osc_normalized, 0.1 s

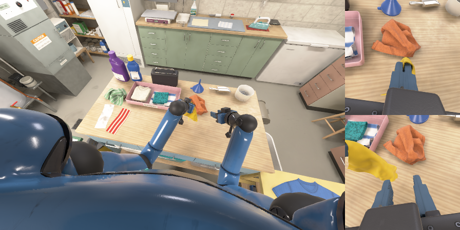R 514 -159 275, 62 33 -71, 47 -89 -1, 37. L 553 -1 263, 68 -26 -69, -32 -95 4, 2. Base. Camera 97 15 850, 52 11 -85, 21 -98 0

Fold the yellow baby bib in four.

[-0.010, -0.020, -0.030, 0.015, -0.035, 0.019, 0.15, 0.029, 0.005, 0.024, 0.003, 0.044, 0.025, 1.00, 0.000, 0.000, 0.000]
